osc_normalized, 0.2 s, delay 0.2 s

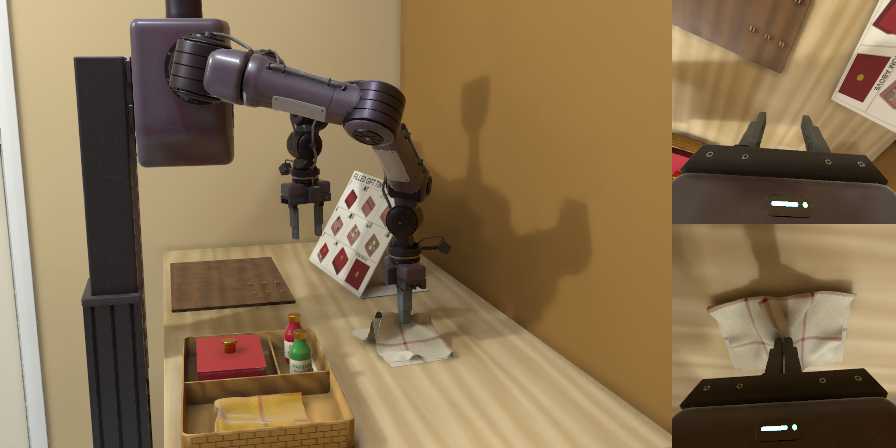R 474 -103 58, 0 0 -100, 12 -99 0, 2. L 324 192 186, 1 -1 -100, 95 32 1, 50. Base. Camera 5 -1583 573, 21 96 -20, 98 -22 -1

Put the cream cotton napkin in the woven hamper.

[0.001, 0.000, 0.002, 0.000, 0.000, 0.000, 0.99, 0.000, 0.000, 0.000, 0.000, 0.000, 0.000, 0.09, 0.000, 0.000, 0.000]
